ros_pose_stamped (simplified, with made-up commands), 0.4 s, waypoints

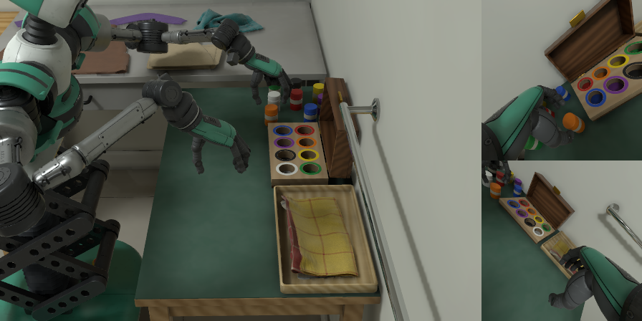R 506 -251 163, 0 0 -100, 97 25 0, 63, tips 15 8 124, 21 86 125, 4 86 125, -13 87 122, -27 89 109. L 637 167 83, 9 -1 -100, -100 1 -9, 53, tips 15 -13 124, 23 -81 125, 6 -81 125, -10 -40 66, -22 -39 60. Base. Camera 560 -1279 898, -1 82 -58, 100 -1 -2
right_pose: {position: {x: 0.5060, y: -0.2509, z: 0.1628}, orientation: {x: 0.611, y: 0.791, z: -0.002, w: 0.002}}
right_gripper: {position: 0.0627}
right_thumb: {thumb_x: 0.0146, thumb_y: 0.0080, thumb_z: 0.1243}
right_index: {index_x: 0.0215, index_y: 0.0857, index_z: 0.1250}
right_middle: {middle_x: 0.0041, middle_y: 0.0858, middle_z: 0.1250}
right_ring: {ring_x: -0.0128, ring_y: 0.0866, ring_z: 0.1215}
right_little: {little_x: -0.0271, little_y: 0.0887, little_z: 0.1094}
left_pose: {position: {x: 0.6373, y: 0.1673, z: 0.0826}, orientation: {x: -0.703, y: 0.710, z: -0.035, w: 0.027}}
left_gripper: {position: 0.0529}
left_thumb: {thumb_x: 0.0152, thumb_y: -0.0127, thumb_z: 0.1243}
left_index: {index_x: 0.0234, index_y: -0.0806, index_z: 0.1252}
left_middle: {middle_x: 0.0064, middle_y: -0.0807, middle_z: 0.1252}
left_ring: {ring_x: -0.0099, ring_y: -0.0401, ring_z: 0.0660}
left_little: {little_x: -0.0216, little_y: -0.0391, little_z: 0.0599}
base: {forward: 0.0000, left: 0.0000, turn_left: 0.000}

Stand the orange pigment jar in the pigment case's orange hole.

right_pose: {position: {x: 0.5060, y: -0.2510, z: 0.1626}, orientation: {x: 0.611, y: 0.791, z: -0.002, w: 0.002}}
right_gripper: {position: 0.0629}
right_thumb: {thumb_x: 0.0147, thumb_y: 0.0084, thumb_z: 0.1242}
right_index: {index_x: 0.0215, index_y: 0.0859, index_z: 0.1250}
right_middle: {middle_x: 0.0041, middle_y: 0.0860, middle_z: 0.1250}
right_ring: {ring_x: -0.0128, ring_y: 0.0871, ring_z: 0.1215}
right_little: {little_x: -0.0270, little_y: 0.0887, little_z: 0.1095}
left_pose: {position: {x: 0.6381, y: 0.1671, z: 0.0527}, orientation: {x: -0.703, y: 0.710, z: -0.035, w: 0.027}}
left_gripper: {position: 0.0509}
left_thumb: {thumb_x: 0.0152, thumb_y: -0.0140, thumb_z: 0.1243}
left_index: {index_x: 0.0234, index_y: -0.0796, index_z: 0.1252}
left_middle: {middle_x: 0.0064, middle_y: -0.0796, middle_z: 0.1252}
left_ring: {ring_x: -0.0099, ring_y: -0.0402, ring_z: 0.0662}
left_little: {little_x: -0.0207, little_y: -0.0389, little_z: 0.0593}
